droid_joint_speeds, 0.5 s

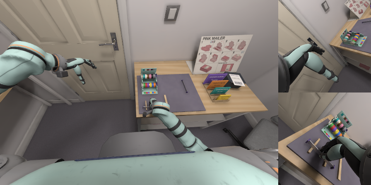R joints 1 15 -37 122 18 -100 71, 347 -107 839, 0 0 -100, 100 -1 0, 0, tips 13 34 105, 20 45 105, 5 44 106. L joints 36 77 -23 130 91 -74 61, 424 221 1098, 3 -19 -98, -93 36 -10, 81, tips 13 10 103, 18 -89 104, 3 -90 105. Torso joints 318. Base. Camera 92 -3 1434, 53 -4 -84, -6 -100 0

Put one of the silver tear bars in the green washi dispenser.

[0.04, -0.05, 0.06, 0.04, 0.07, -0.12, -0.03, 1.00, 0.000, 0.006, -0.002, 0.000, -0.003, 0.000, 0.000, -0.004, -0.001, 0.00, 0.00, 0.00, 0.00, 0.00, 0.00, 0.00, 0.00, 0.000, 0.000, 0.000, 0.000, 0.000, 0.000, 0.000, 0.000, 0.000, 0.000, 0.000, 0.000, 0.000]
